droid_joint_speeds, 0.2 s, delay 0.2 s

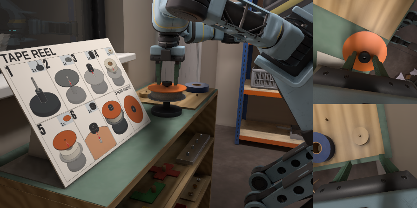R joints 116 42 -81 83 101 -82 129, 595 -207 68, -1 35 -94, 100 0 -1, 81. L joints 153 46 -115 118 -73 78 166, 449 208 115, 0 1 -100, -98 -18 0, 48. Torso joints 330. Base. Camera 100 1162 339, 36 -89 -29, -93 -38 1

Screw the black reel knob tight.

[0.00, 0.00, 0.00, 0.00, 0.00, 0.00, 0.00, 0.26, -0.02, 0.01, 0.01, 0.01, -0.02, 0.00, -0.11, 0.79, 0.000, 0.000, 0.000, 0.00]
